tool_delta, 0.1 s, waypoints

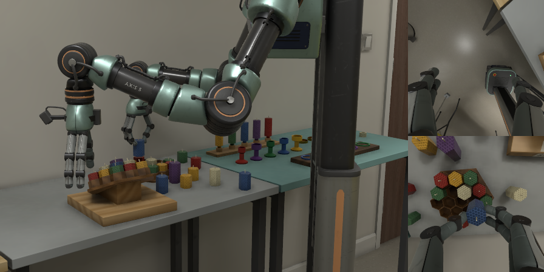R -222 476 2068, 0 100 0, -76 0 -64, 29, tips 0 -22 145, 12 23 146, -12 23 146. L -256 359 1262, 0 100 0, 3 0 100, 126, tips 0 75 145, 12 -74 147, -12 -74 147. Base. Camera 608, 0 22 98, 100 -1 0

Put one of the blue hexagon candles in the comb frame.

R498493506501501497485t500508498i500493498m500495499 L500499500 B500500500
